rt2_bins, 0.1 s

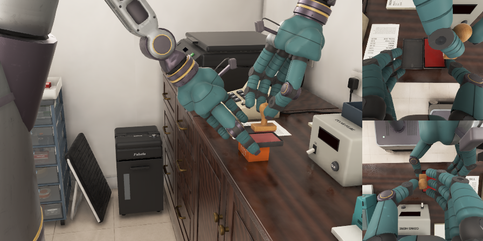R 331 -700 174, -1 38 -93, 100 -1 -1, 27, tips 0 -28 232, 37 22 234, 0 28 235, -37 24 234. L 399 -657 70, 1 -67 -74, -100 0 0, 141, tips 0 88 231, 37 -74 235, 0 -81 234, -37 -75 235. Camera -556 -303 480, 92 -18 -35, -18 -98 1

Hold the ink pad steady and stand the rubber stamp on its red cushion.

0 133 127 125 128 128 128 239 128 128 128 128 128 128 128 128 128 128 128 128 128 128 128 128 128 128 96 128 128 128 128 128 128 128 128 128 128 128 128
